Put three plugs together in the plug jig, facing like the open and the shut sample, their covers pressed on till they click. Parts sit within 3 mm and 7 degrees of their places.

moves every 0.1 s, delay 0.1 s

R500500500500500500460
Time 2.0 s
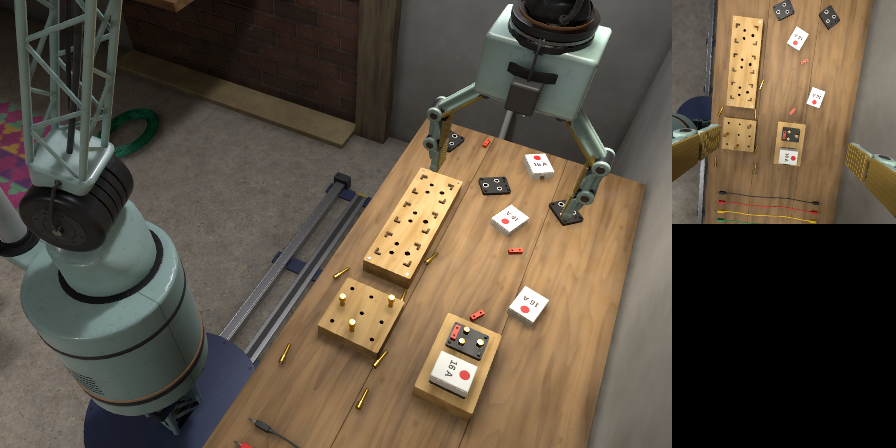C549 R560637385500600500587500452176e450515401

R503499503500499500460
R507499507500498500460
R516500516500495500460
R526501525500491500460
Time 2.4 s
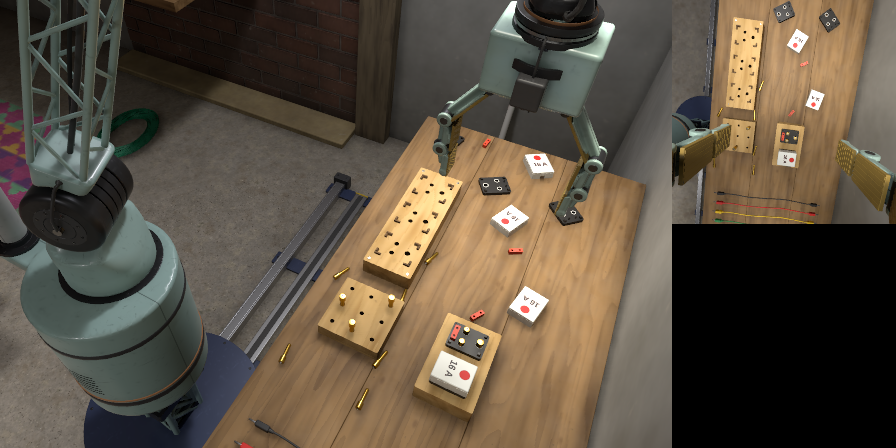C549 R562636387500600500589500453148e451515401

R537504534500488500460
R544507541500487500460
R547512544500486500460
R547515545501485499471
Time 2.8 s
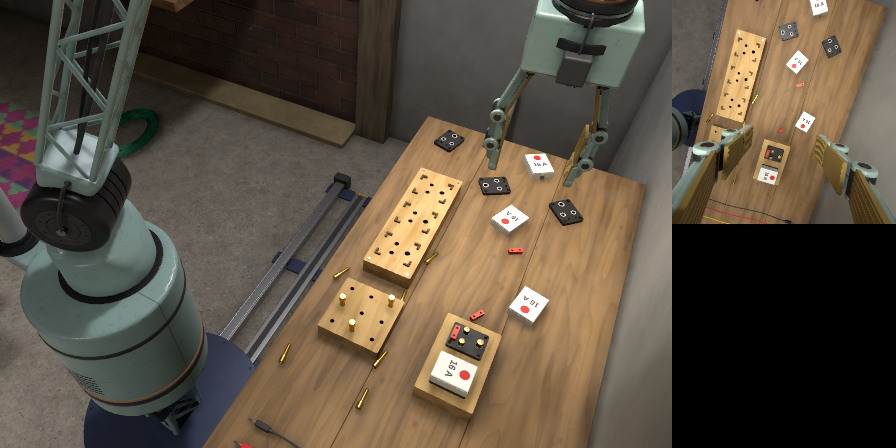C549 R579638402499600499595501470090e463520406

R546519543501485498500
R545522543501485498500
R545527542502486498500
R543531540502487498500
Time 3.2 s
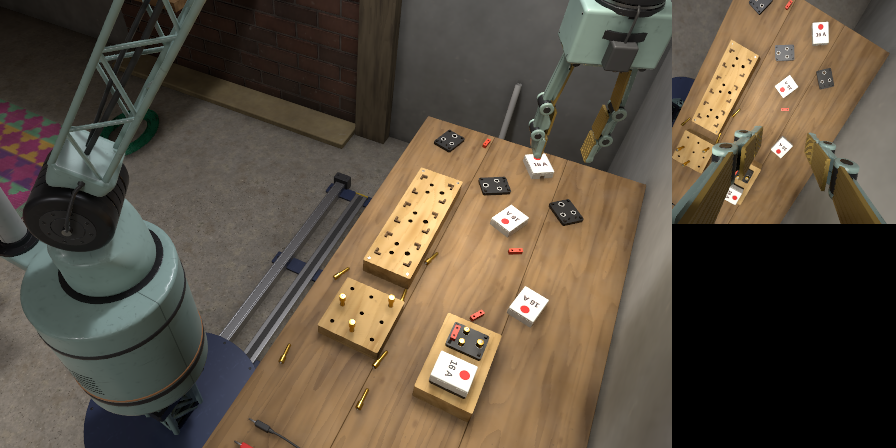C549 R600648423498600499600502494068e488535416

R541536538501487498500
R538540537501488498500
R535546532501489498500
R531550528502490497500
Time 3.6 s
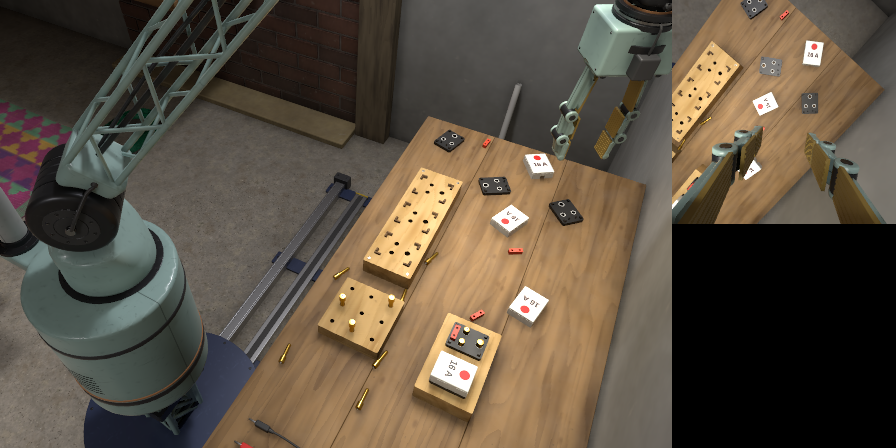C549 R615662438497600499599503510068e501546423

R527555525502492497500
R523558521501493497500
R518560516501494498500
R512557510501496498500
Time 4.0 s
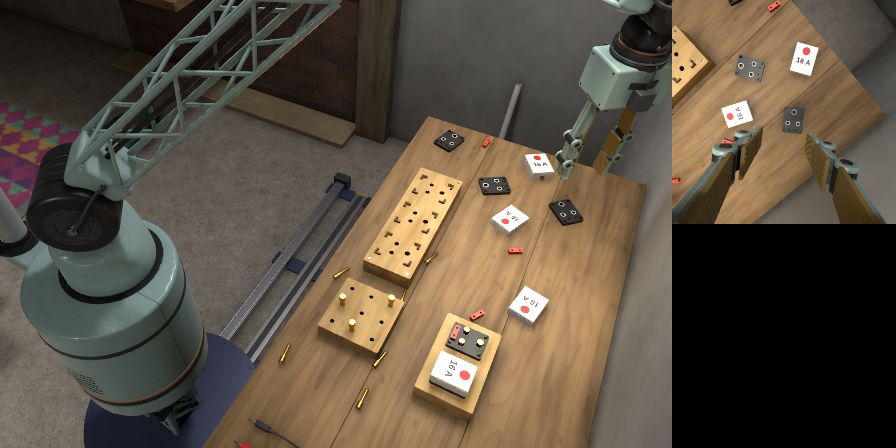C549 R626689449498600499597502524068e518565431

R507548505
R503537503
R502527501501500498500
R501520500
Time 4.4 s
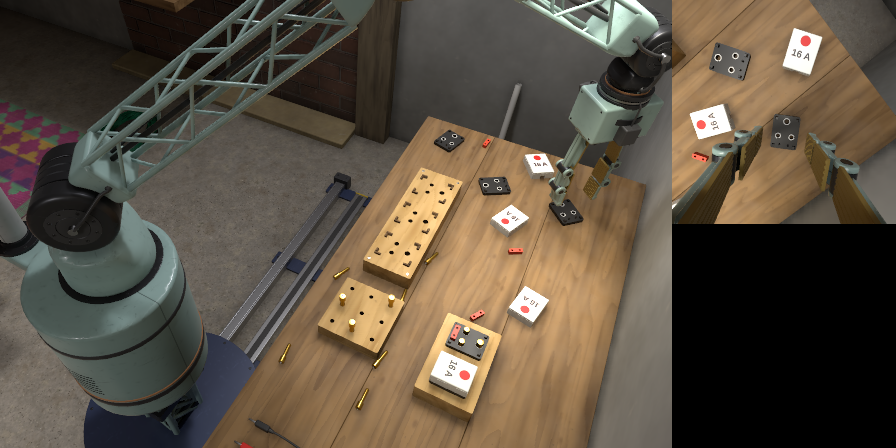C549 R628706450499600499597501525068e524572432

R500512499
hold
hold
R500499500
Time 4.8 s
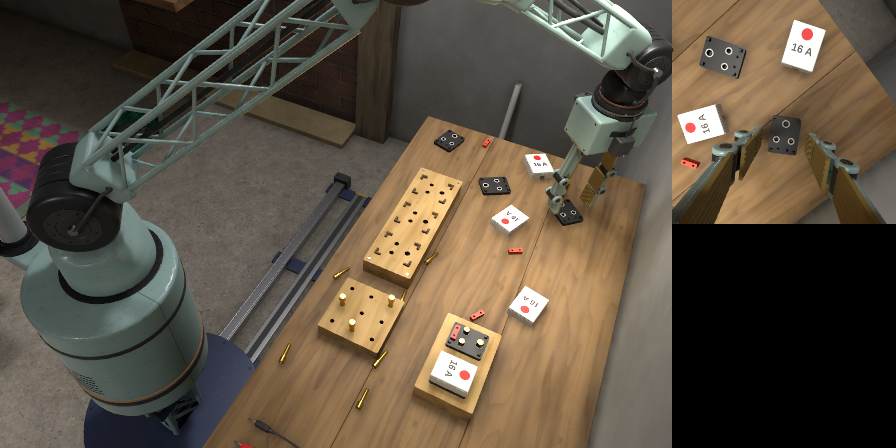C549 R628709450500600500597500525068e524573432

hold
R500504500
R500511500500499499500
R500515500
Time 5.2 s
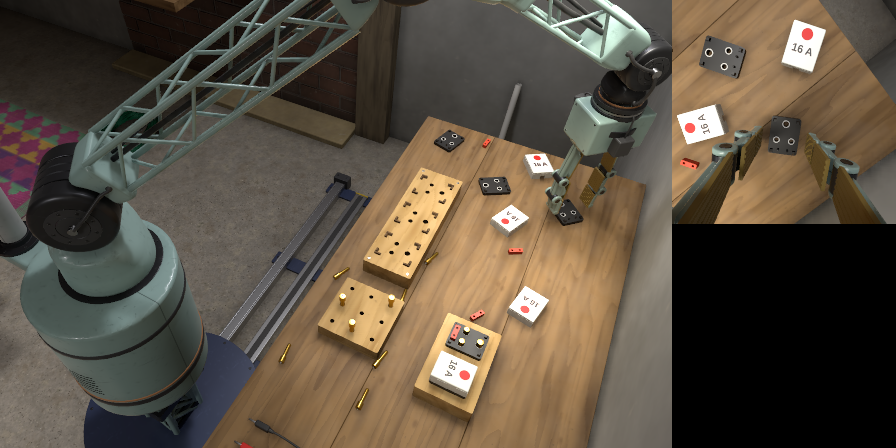C549 R628711450500600500597500526068e525573432

R500513500500500500500
R500509500
hold
hold
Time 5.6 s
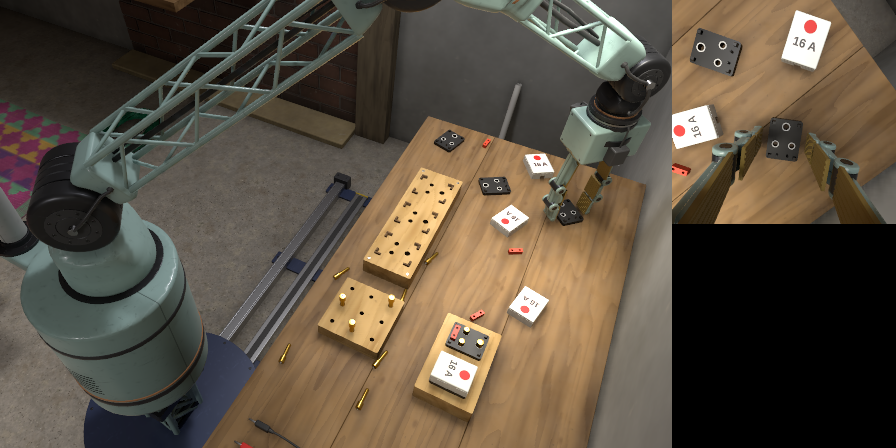C549 R628716450500600500597500526068e526575432

R500499500500500500471
hold
hold
hold
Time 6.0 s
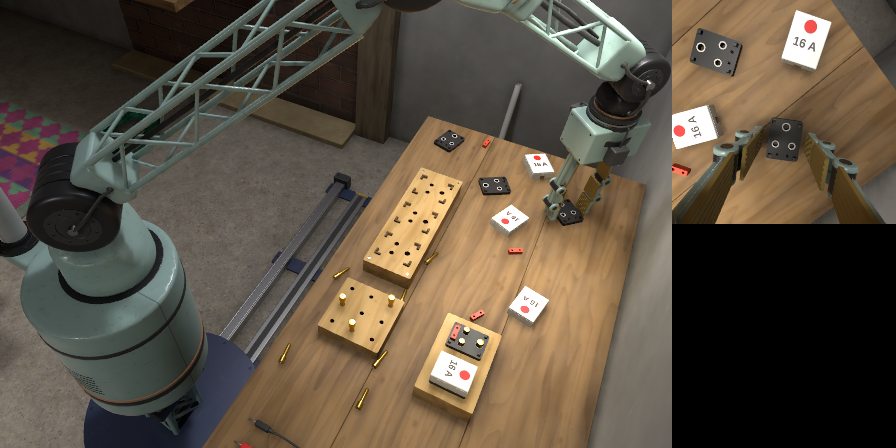C549 R628715450500600500597500526054e526575432

hold
hold
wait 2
R499494500
R496486499500503500500
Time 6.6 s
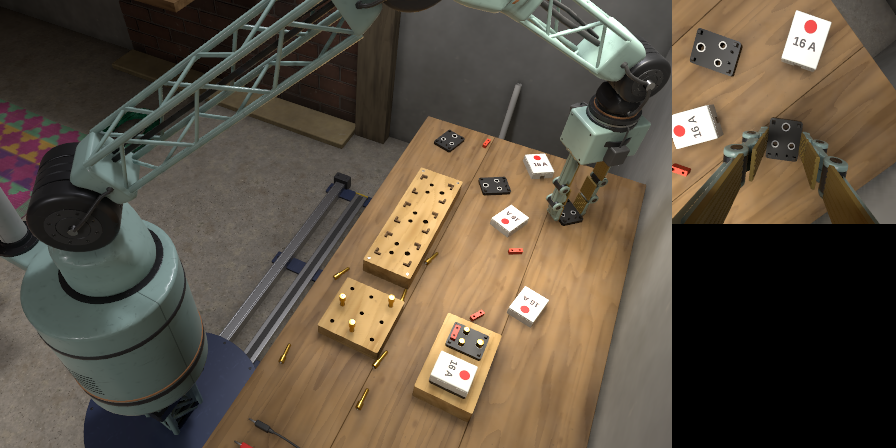C549 R628715450500600500597500526049e525575432

R485477495500511500500
R472473490500519500500
R458473486500528500500
R449478483500535501500
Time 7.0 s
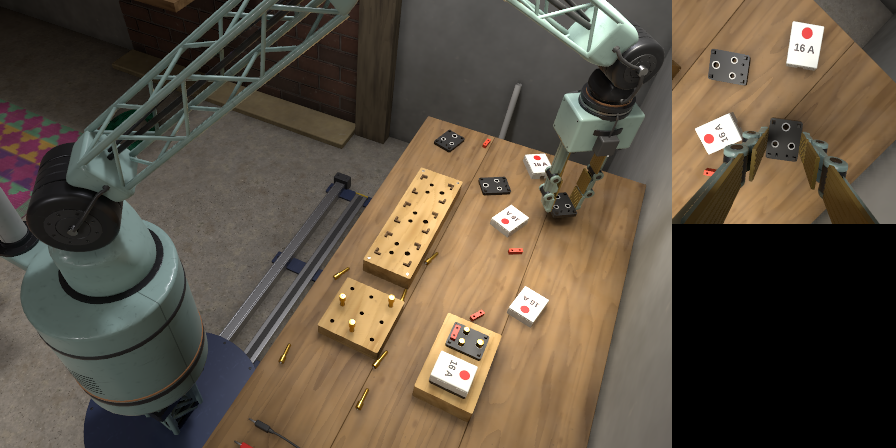C549 R617704447502600500600498499049e515561429

R446485481500537502500
R446488481500538503500
R446491481500538503500
R445493481500538503500
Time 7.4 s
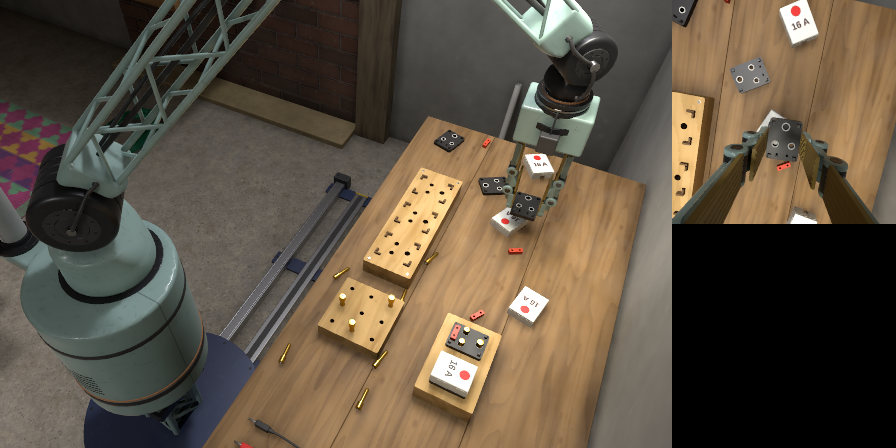C549 R597699439503600501587498451049e502547425

R445495482500538503500
R445497482500538503500
R445498481500538503500
R445500481500538503500
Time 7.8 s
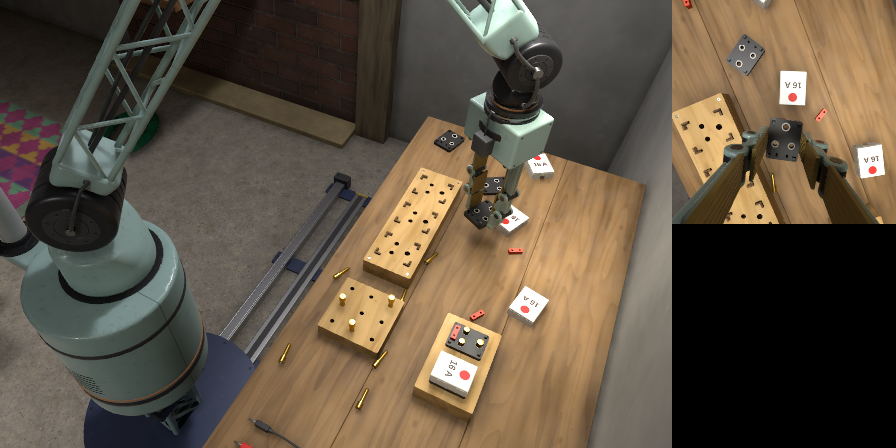C549 R571697430503600500540499409049e483532420

R445501481500538503500
R446503482500537503500
R449505482500535503500
R454507484500533503500
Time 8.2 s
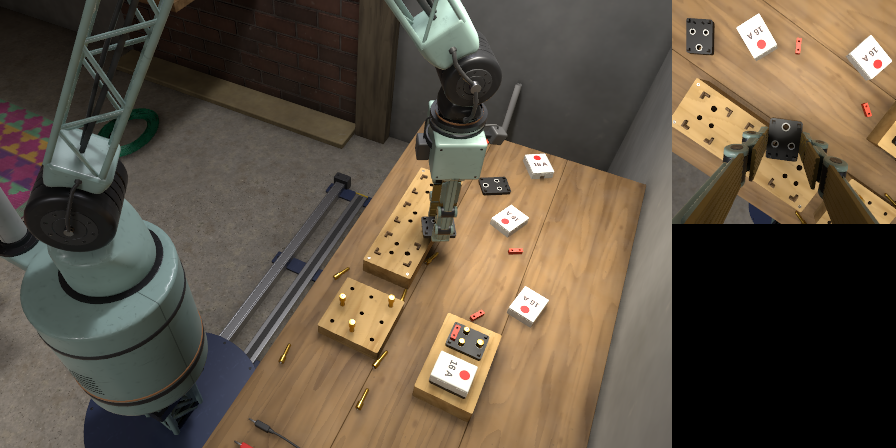C549 R550698423503600501493501400049e473525416

R461509487500527503500
R470510490499521502500
R481510493499513502500
R491508496499507502500
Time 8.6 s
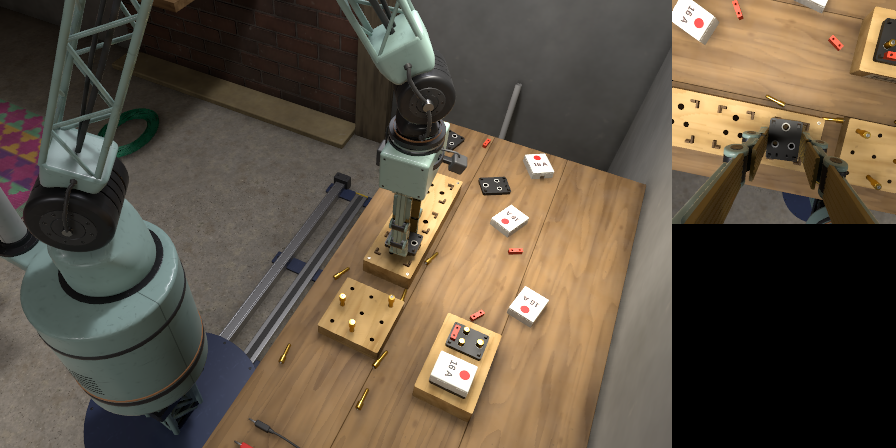C549 R535702418502600500457501410049e465521414

R497505498
R499502500
hold
hold
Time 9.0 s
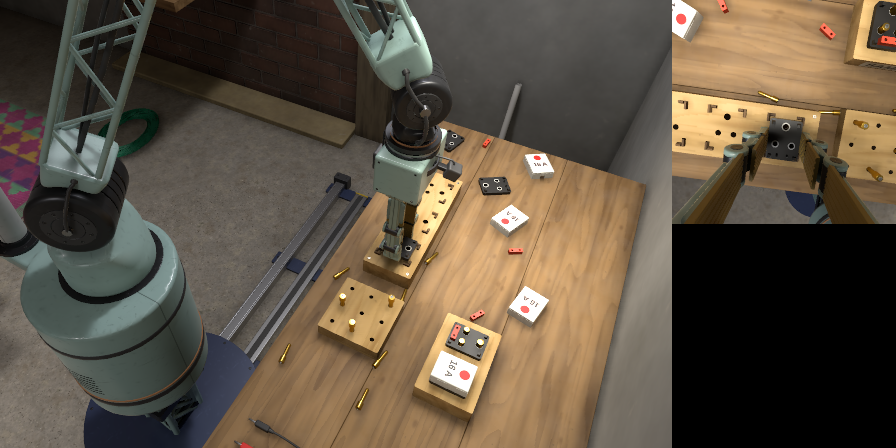C549 R533704417500600500453500412049e467522413

R500502501
R500503501
R500505501
R500505500
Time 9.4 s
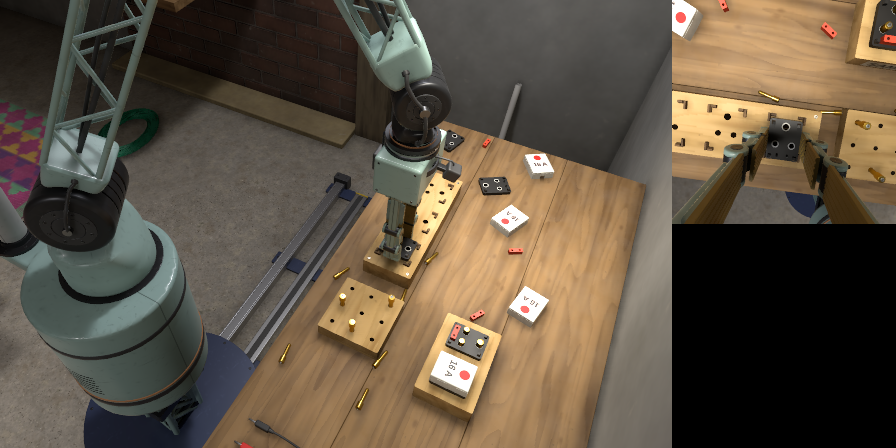C549 R533705418500600500453500412049e467522414

R500504500
R500502500
R500501500
R500501500
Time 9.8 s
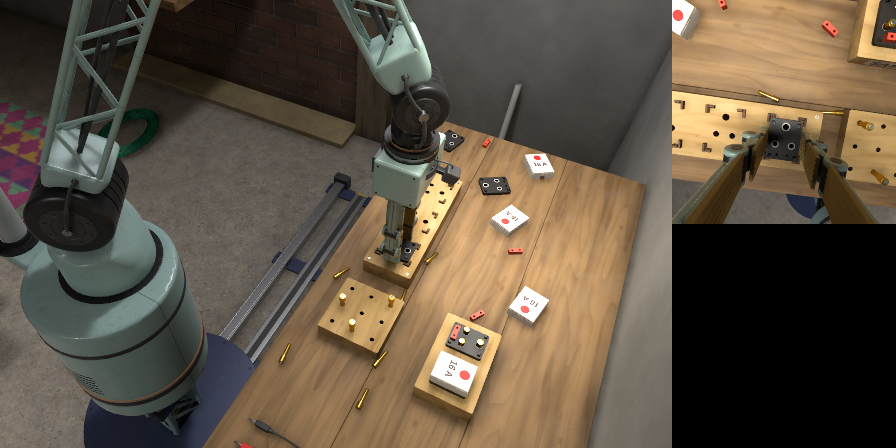C549 R533706418500600500453500412049e468523414

hold
R500501500500500500500
hold
hold
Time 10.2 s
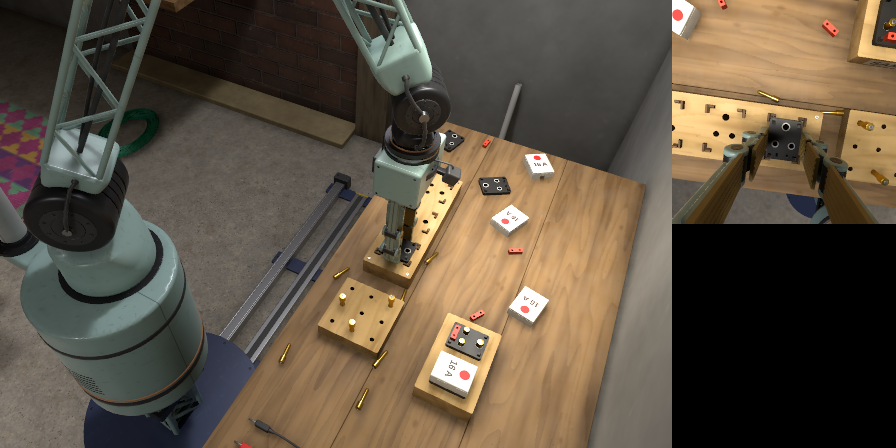C549 R533706418500600500453500412049e469523414

R500501500500500500511
hold
hold
hold
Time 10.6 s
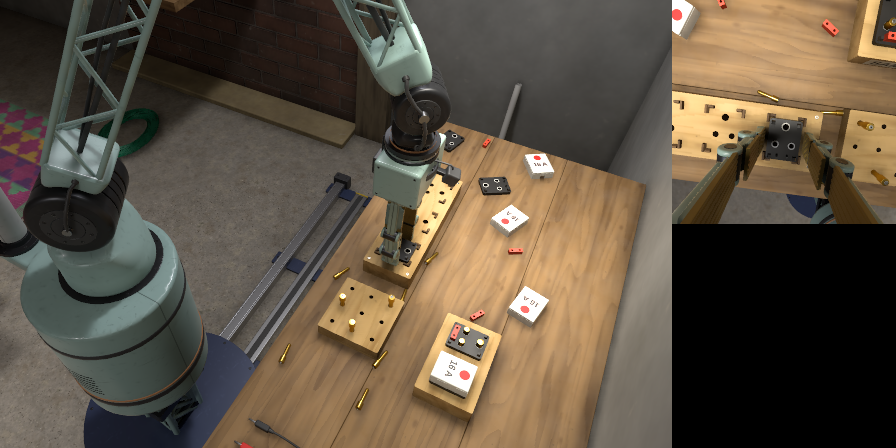C549 R533707418500600500453500412060e469523414

R500499501
R500494500
R501489501
R507485506500498500500
R515485514500496500508
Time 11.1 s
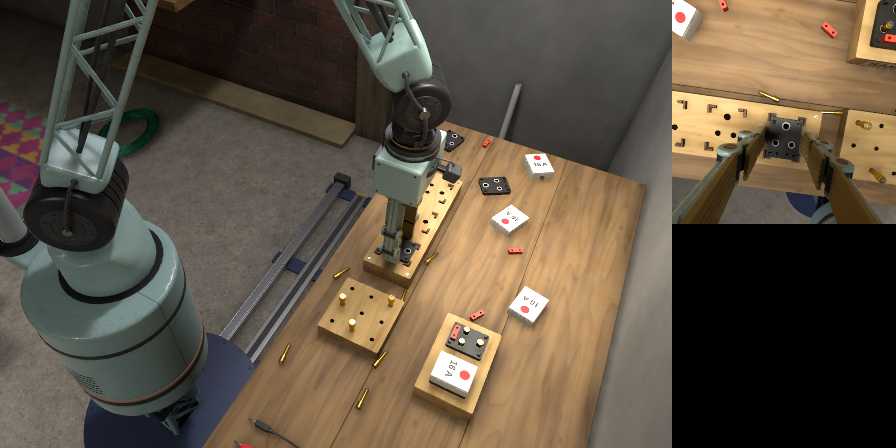C549 R534703418500600500453500411060e466522414

R526488523500493500500
R535491530500491500500
R541495535500489500500
R542496537501489500500
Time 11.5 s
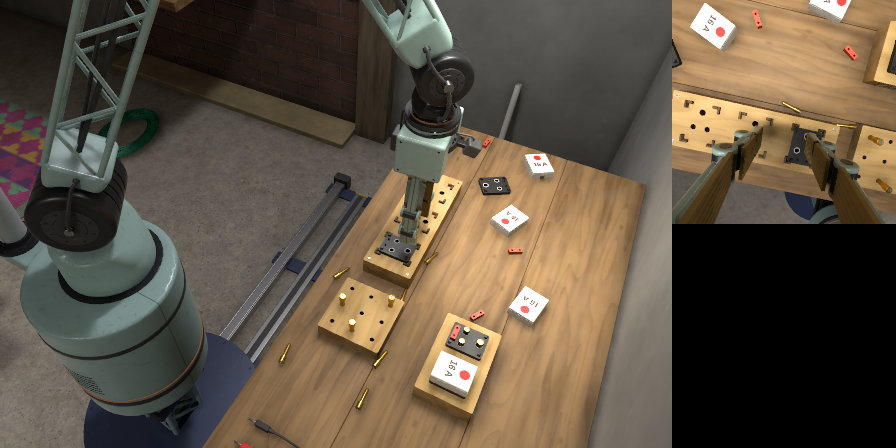C549 R546698429500600499464499407068e471525420

R542499537501489499500
R542501537501489499500
R543502537501489499500
R543505537502489499500
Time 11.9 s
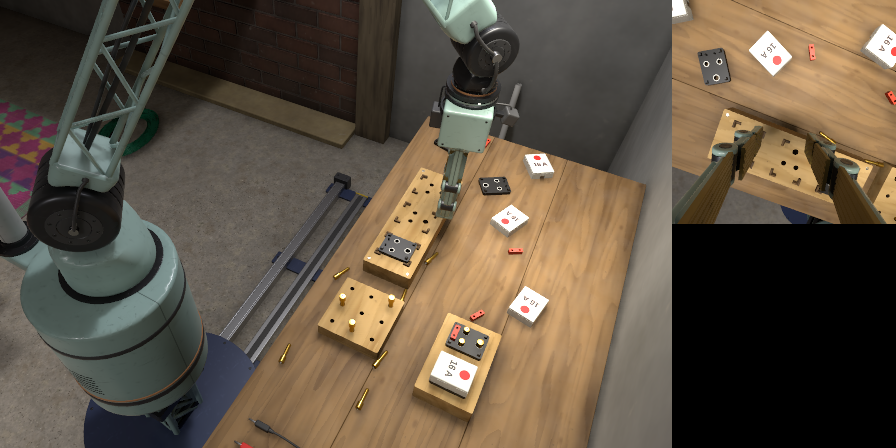C549 R564697445499600499480499402068e483533429

R542507537502489498500
R542509536502489498500
R540511535501489498500
R537514531501490498500
